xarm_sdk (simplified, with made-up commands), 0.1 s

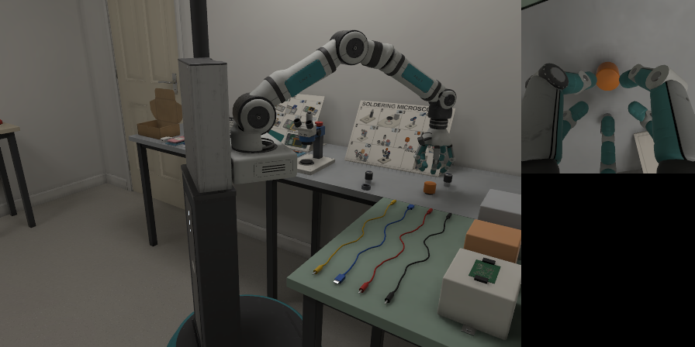R 728 -40 863, 0 0 -100, 58 82 -1, 54, tips 0 -35 146, 33 -11 146, 20 28 147, -20 28 146, -33 -10 147. Base. Camera -276 -1143 1336, 28 90 -34, 95 -30 -2
arm.set_servo_cartesian([727.8, -40.3, 862.9, -179.7, 0.0, 144.7])
arm.set_gripper_position(290)
arm.move_thumb(0.0, -35.1, 146.2)
arm.move_index(33.2, -11.0, 146.1)
arm.move_middle(20.4, 28.4, 146.6)
arm.move_ring(-20.4, 28.2, 146.1)
arm.move_little(-32.9, -10.4, 146.6)
base.move(0.0, 0.0, 0.0)

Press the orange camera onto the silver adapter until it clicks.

arm.set_servo_cartesian([727.8, -40.0, 863.0, -179.7, -0.1, 144.7])
arm.set_gripper_position(292)
arm.move_thumb(0.0, -35.2, 146.1)
arm.move_index(34.0, -10.9, 146.0)
arm.move_middle(20.4, 28.6, 146.7)
arm.move_ring(-20.6, 27.9, 146.0)
arm.move_little(-33.8, -10.4, 146.4)
